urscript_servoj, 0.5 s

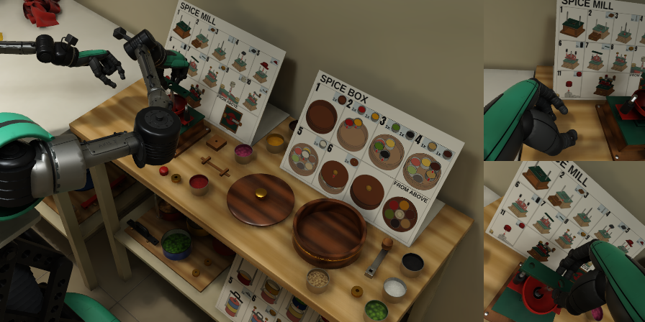R joints 76 19 -81 79 45 -70 64, 590 2 196, 0 5 -100, 100 1 0, 20, tips 16 29 124, 23 64 125, 7 64 125, -10 42 56, -22 41 51. L joints 43 61 -64 96 58 -22 67, 550 197 127, 16 -66 -73, -98 -22 -2, 15, tips 15 -26 124, 15 -69 125, 7 -43 74, -10 -41 66, -21 -39 59. Torso joints 413. Base. Camera -250 -994 1231, 52 45 -72, 66 -75 0
servoj([1.3261, 0.3324, -1.4222, 1.3731, 0.7778, -1.2195, 1.1219]) # right
rq_move(203) # right
set_thumb([0.016, 0.029, 0.124]) # right
set_index([0.023, 0.064, 0.125]) # right
set_middle([0.007, 0.064, 0.125]) # right
set_ring([-0.010, 0.042, 0.056]) # right
set_little([-0.022, 0.041, 0.051]) # right
servoj([0.7575, 1.0622, -1.1164, 1.6786, 1.0068, -0.3819, 1.1668]) # left
rq_move(214) # left
set_thumb([0.015, -0.026, 0.124]) # left
set_index([0.015, -0.069, 0.125]) # left
set_middle([0.007, -0.043, 0.074]) # left
set_ring([-0.010, -0.041, 0.066]) # left
set_little([-0.021, -0.039, 0.059]) # left
set_torso([0.413])
set_base([0.000, 0.000, 0.0000])

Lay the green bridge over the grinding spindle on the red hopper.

servoj([1.3094, 0.3179, -1.4419, 1.3629, 0.7275, -1.2218, 1.1645]) # right
rq_move(241) # right
set_thumb([0.016, 0.040, 0.121]) # right
set_index([0.023, 0.059, 0.124]) # right
set_middle([0.006, 0.058, 0.123]) # right
set_ring([-0.011, 0.042, 0.056]) # right
set_little([-0.021, 0.041, 0.052]) # right
rq_move(215) # left
set_thumb([0.015, -0.025, 0.124]) # left
set_index([0.015, -0.068, 0.125]) # left
set_ring([-0.010, -0.041, 0.065]) # left
set_base([0.000, 0.000, 0.0001])
